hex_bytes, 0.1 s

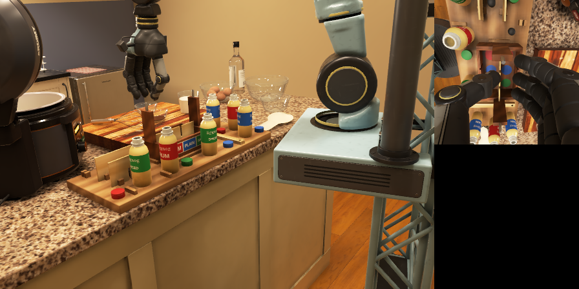R -207 232 1107, -8 99 6, -76 -10 64, 18, tips 0 -22 175, 30 20 178, 0 20 178, -30 20 178. Camera 470, -2 34 94, 100 5 0

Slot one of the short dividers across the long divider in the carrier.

91D810820800800800E18800800800800800800800800800800800800
